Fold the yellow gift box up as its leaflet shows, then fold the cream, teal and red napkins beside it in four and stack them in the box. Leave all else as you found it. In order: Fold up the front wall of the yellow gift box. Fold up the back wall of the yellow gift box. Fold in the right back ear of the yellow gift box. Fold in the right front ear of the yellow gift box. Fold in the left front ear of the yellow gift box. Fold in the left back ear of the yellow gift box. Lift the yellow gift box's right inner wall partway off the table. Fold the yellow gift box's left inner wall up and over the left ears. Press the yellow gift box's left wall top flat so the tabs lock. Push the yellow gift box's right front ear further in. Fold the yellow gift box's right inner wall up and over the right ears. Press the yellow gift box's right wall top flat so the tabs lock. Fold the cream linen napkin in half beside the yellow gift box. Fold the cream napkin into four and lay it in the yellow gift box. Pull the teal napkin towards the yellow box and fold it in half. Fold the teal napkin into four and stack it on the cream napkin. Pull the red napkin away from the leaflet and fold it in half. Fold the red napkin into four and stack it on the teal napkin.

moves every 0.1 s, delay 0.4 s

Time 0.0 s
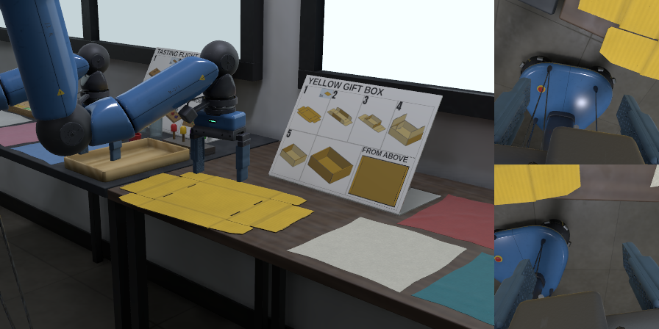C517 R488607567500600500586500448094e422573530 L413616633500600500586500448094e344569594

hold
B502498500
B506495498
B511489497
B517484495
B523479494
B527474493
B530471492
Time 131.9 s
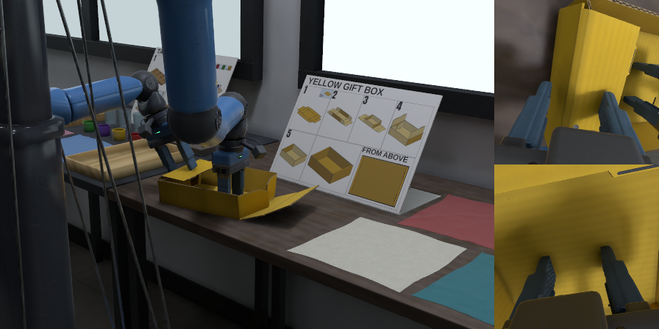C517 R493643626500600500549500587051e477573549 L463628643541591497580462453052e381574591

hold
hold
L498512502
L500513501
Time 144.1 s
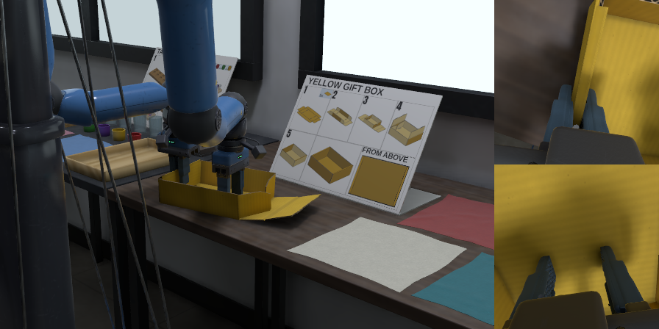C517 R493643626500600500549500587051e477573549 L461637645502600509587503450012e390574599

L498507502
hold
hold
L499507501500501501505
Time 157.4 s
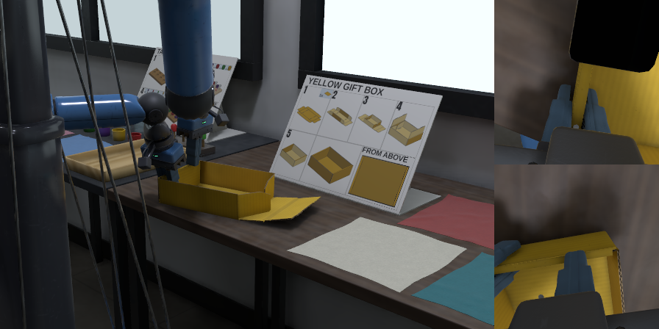C517 R467627654491599506549500587000e474566571 L456638637513594532587505450014e373573593

R503493498
hold
hold
hold
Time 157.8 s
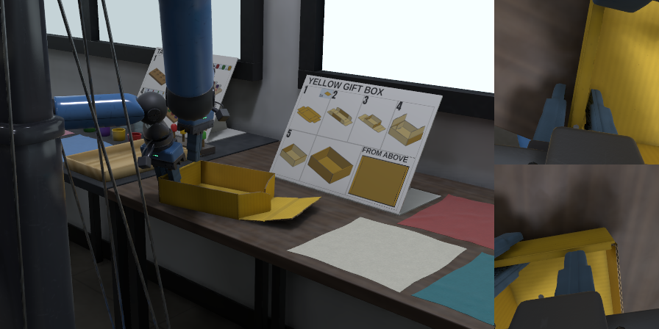C517 R468624654491599505549500587000e474567570 L456638637515594531587503450024e372573592

hold
hold
R507500494500507502500 L498487496
R515499488499513503500 L496474492
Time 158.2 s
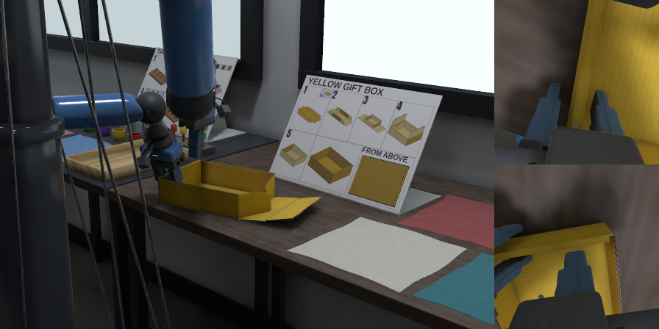C517 R469622653491599505549500587000e474567570 L456638637516594530587501450034e372573592

R517498485499514504500 L495469491
R517498484500515504500 L496470491500501500500
R517499484500515503500 L500477494499507502500
R516499484499515503500 L506485498499514503503
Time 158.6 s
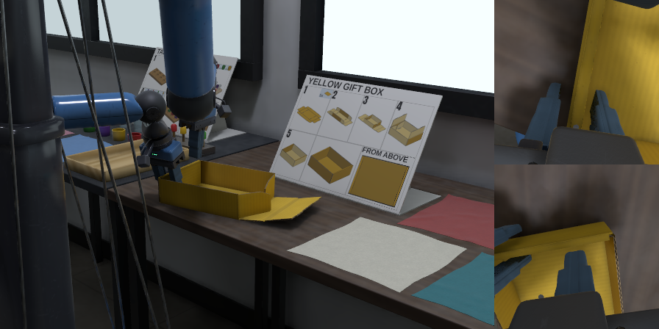C517 R469622653491599505551500586000e475567569 L456637636516594530587502450034e371573592

R516499484499515504500 L510489501499516504500
R516499485499514504500 L512492501499517504500
R516499485499514503500 L513493502499517504500
R516498484499515503500 L513495502499516504500
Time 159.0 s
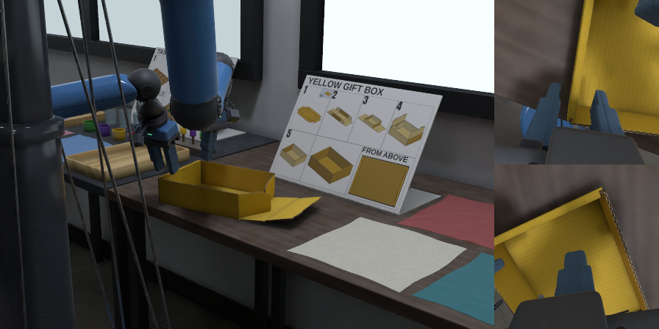C517 R478621645486599508571504571000e477570561 L454623632516594529584502446034e368572592

R515498483499515504500 L513496502499516504500
R515499483499514504500 L513498502498517504503
R515499484499514503500 L514499503498517504500
R515498484499515503500 L514500503499516504500
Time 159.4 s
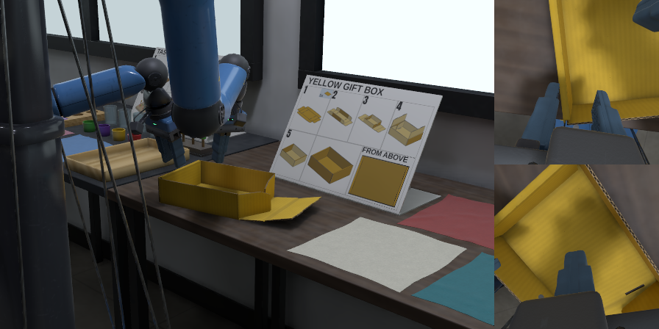C517 R484620639483598510583509555000e479572554 L459620633518595524569505428037e374573593

R515499483499515504500 L514501503499516504500
R515499483500515504500 L513503502499517504500
R515499483500515503500 L512505502499517504500
R514499483499514503500 L512507502499516504504
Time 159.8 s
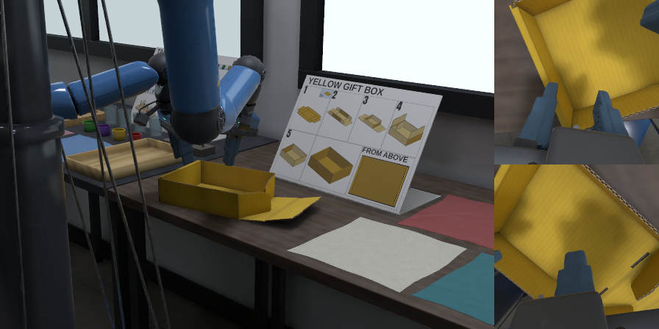C517 R492620631480597513593515532000e479573548 L465618634517597516545507411040e382574595

R514500483499514504500 L510509502499516504500
R515500483499515503500 L508511501498517504505
R514500482499515503500 L507512501498517503500
R514501483499514504500 L505513500499516503506
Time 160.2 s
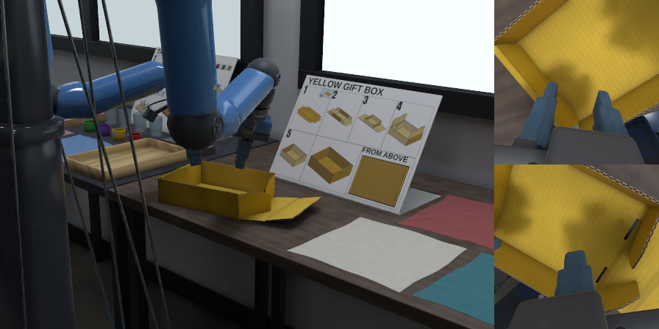C517 R498619623478596518597521509000e478574541 L471620635514598511521508402040e390574599

R514502482499514504500 L503513499499516504500
R514502482499515503500 L503514499499517504500
R513503483499515503500 L502514500499517503500
R513505483499514503500 L500514499499516504500
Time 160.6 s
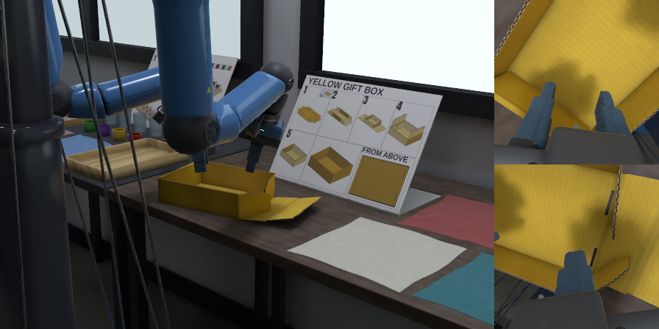C517 R505619615477595522596526487000e476574536 L475625636510599505494506400045e396574601

R512509483499512503500 L500514499499516504503
R511512485500509502500 L500514499499515503504
R508516488500505501500 L500514500499509502500
R504520492 L500514500
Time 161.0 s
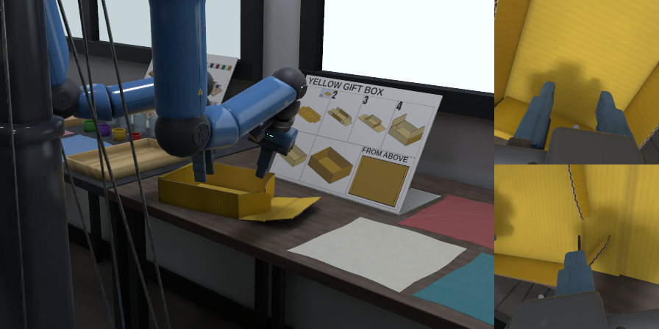C517 R511620607477594526588532466000e473574532 L477631635505600502469503405046e400573603

R501522497 L500513500
R498521500 L500512500
R495513502 L500512500
R492504504 L500511500
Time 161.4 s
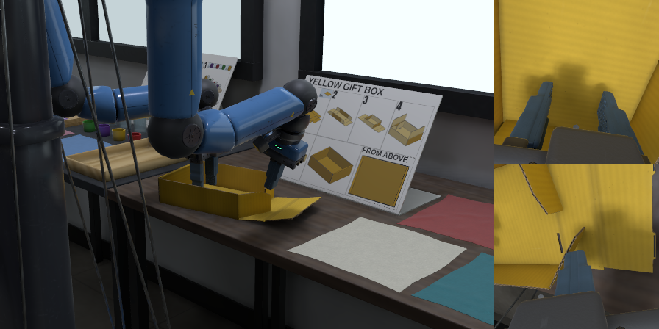C517 R516625601477593529582535454000e470574530 L477637635500600500450500413050e403573604

L499508499
hold
R501500501
hold
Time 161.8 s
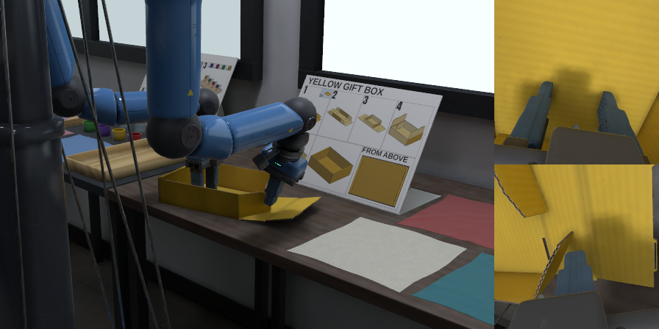C517 R515634600477593529582534453000e470574529 L477643635500600500450500413050e404573604

hold
hold
R501500501
R502500502
